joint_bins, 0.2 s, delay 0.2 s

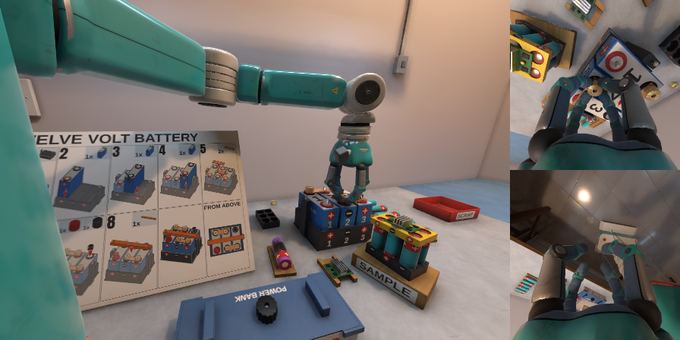R joints 99 98 -80 122 113 -92 -100, 350 -375 283, 0 0 -100, -82 58 0, 31, tips 0 -23 124, 22 0 123, 0 22 123, -22 0 123. L joints 83 43 -77 77 -89 84 -167, 544 185 120, 0 0 -100, -79 61 0, 17, tips 0 15 123, 15 0 123, 0 -16 122, -15 0 123. Torso joints 432. Base. Head 46 14. Camera 142 67 275, 67 70 -25, 72 -70 0

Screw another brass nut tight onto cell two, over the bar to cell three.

128 128 128 128 128 128 128 62 128 128 128 128 128 128 128 128 128 128 128 128 128 128 128 128 128 128 155 49 128 130 128 130 128 128 128 125 128 125 128 128 128 128 128 128 128 128
